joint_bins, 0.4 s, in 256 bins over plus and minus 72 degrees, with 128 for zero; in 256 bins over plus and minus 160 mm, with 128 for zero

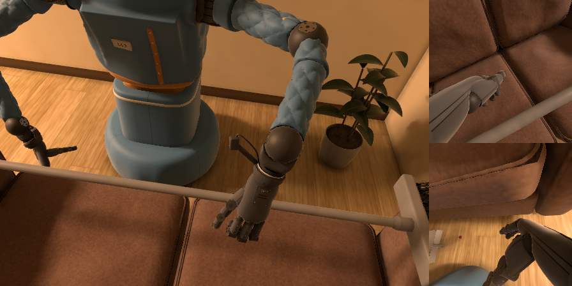R joints 54 60 -87 90 98 -21 40, 423 -243 309, -42 73 -54, 73 -8 -68, 96, tips 17 -13 122, 29 106 123, 6 107 125, -18 107 121. L joints -51 127 63 71 112 -58 19, 715 382 637, -36 -27 -89, -93 0 37, 0, tips 67 -95 79, 27 -82 105, 6 -85 111, -16 -79 105. Torso joints 37. Camera 1129 352 1296, -68 -5 -73, -14 99 6

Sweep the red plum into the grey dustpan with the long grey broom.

123 125 133 121 138 128 114 255 128 128 128 128 128 128 128 128 128 128 128 128 128 126 126 133 125 131 132 0 128 128 128 128 128 128 128 128 128 128 128 128 128
